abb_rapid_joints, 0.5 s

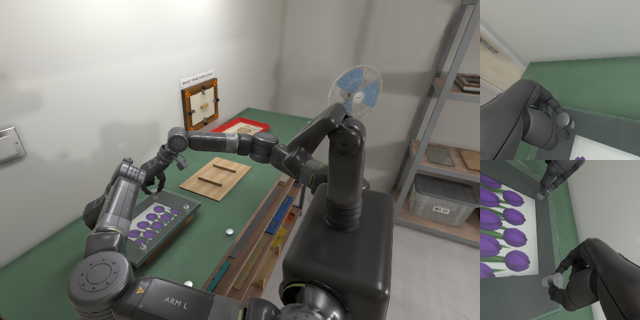R joints 100 24 -81 65 88 -61 -20, 678 -85 77, 16 -12 -98, 55 83 -1, 9, tips 15 29 124, 15 64 125, 7 43 68, -10 41 60, -21 39 55. L joints 104 19 -88 72 56 -90 96, 675 116 78, 11 -11 -99, -75 -66 0, 9, tips 16 -29 124, 15 -63 125, 6 -44 68, -10 -40 60, -21 -40 54. Torso joints 197. Base. Camera 43 441 652, 41 -76 -50, -88 -48 1
T_ROB_R: MoveAbsJ [100.2,23.8,-80.9,64.8,87.6,-61.5,-19.5], vmax, fine, tool0;
T_ROB_R: g_MoveTo 9.2;
T_ROB_R: Set_thumb [14.9,29.4,123.8];
T_ROB_R: Set_index [15.4,63.6,124.9];
T_ROB_R: Set_middle [6.8,43.5,67.8];
T_ROB_R: Set_ring [-9.5,40.6,60.3];
T_ROB_R: Set_little [-20.7,39.5,54.8];
T_ROB_L: MoveAbsJ [103.9,18.6,-88.3,71.5,56.0,-89.6,95.9], vmax, fine, tool0;
T_ROB_L: g_MoveTo 9.3;
T_ROB_L: Set_thumb [16.0,-29.4,124.1];
T_ROB_L: Set_index [15.3,-63.1,125.4];
T_ROB_L: Set_middle [6.0,-44.4,67.9];
T_ROB_L: Set_ring [-9.7,-40.2,59.7];
T_ROB_L: Set_little [-21.2,-40.0,54.4];
Set_torso [196.8];
Set_base [0.0,0.0,0.0];

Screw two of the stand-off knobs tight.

T_ROB_R: MoveAbsJ [102.6,20.0,-85.2,70.8,61.5,-75.2,56.2], vmax, fine, tool0;
T_ROB_R: g_MoveTo 0.0;
T_ROB_R: Set_thumb [16.9,42.4,119.8];
T_ROB_R: Set_index [17.8,49.5,120.8];
T_ROB_R: Set_middle [6.8,44.5,62.8];
T_ROB_R: Set_ring [-9.5,41.6,56.3];
T_ROB_R: Set_little [-21.0,40.6,52.1];
T_ROB_L: MoveAbsJ [102.6,26.8,-85.4,73.4,69.7,-66.7,30.7], vmax, fine, tool0;
T_ROB_L: g_MoveTo 0.0;
T_ROB_L: Set_thumb [16.2,-45.7,119.3];
T_ROB_L: Set_index [18.1,-47.0,119.9];
T_ROB_L: Set_middle [6.1,-44.4,62.4];
T_ROB_L: Set_ring [-10.6,-42.1,56.6];
T_ROB_L: Set_little [-21.4,-41.3,50.7];
Set_base [0.0,-0.1,0.0];
